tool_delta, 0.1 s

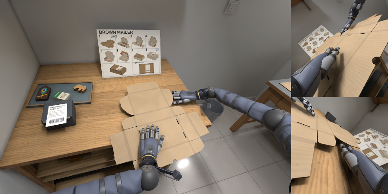R 274 649 601, -34 94 5, -93 -34 14, 29, tips 55 104 74, 27 143 97, 4 153 102, -17 145 98, -39 121 88. L 99 641 304, 5 93 36, -12 36 -92, 29, tips 55 -104 74, 27 -144 94, 5 -151 105, -18 -142 102, -40 -123 85. Base. Camera 1437, 8 70 71, 99 -11 0

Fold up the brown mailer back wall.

R500500500500500500501t500500500i500501498m500500500r499500500l499502497 L519509496500498495501t500500500i500500502m500498498r500497496l500500501 B500500500
